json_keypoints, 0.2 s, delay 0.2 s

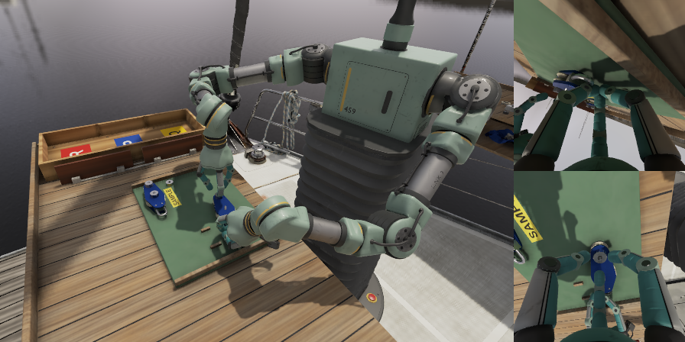R 440 -250 932, -1 1 -100, -50 87 1, 31, tips 0 -24 146, 20 11 146, -20 12 146. L 514 -132 892, -5 -70 -71, 54 58 -61, 0, tips 0 8 146, 6 -3 146, -7 -3 147. Base. Camera 870 279 1465, -62 -54 -57, -68 73 5
{"right": {"points": [440.7, -250.3, 1052.0, 452.8, -271.9, 931.8, 427.1, -227.4, 932.2], "thumb": [0.0, -24.0, 146.3], "index": [20.5, 11.4, 146.0], "middle": [-20.3, 11.9, 146.3]}, "left": {"points": [519.4, -48.2, 977.1, 519.2, -126.7, 885.8, 508.4, -138.3, 898.0], "thumb": [0.0, 8.1, 146.3], "index": [6.1, -3.4, 146.4], "middle": [-7.0, -3.1, 146.7]}, "base": [0.0, 0.0, 0.000]}

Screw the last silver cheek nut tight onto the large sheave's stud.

{"right": {"points": [456.3, -303.9, 1060.6, 489.6, -323.1, 940.5, 422.3, -284.6, 940.8], "thumb": [0.0, -36.2, 146.2], "index": [31.9, 18.0, 146.0], "middle": [-31.7, 18.5, 146.3]}, "left": {"points": [519.2, -48.3, 976.7, 519.1, -126.8, 885.4, 508.3, -138.4, 897.5], "thumb": [0.0, 5.1, 144.8], "index": [3.1, -0.3, 144.4], "middle": [-2.7, 0.0, 144.4]}}
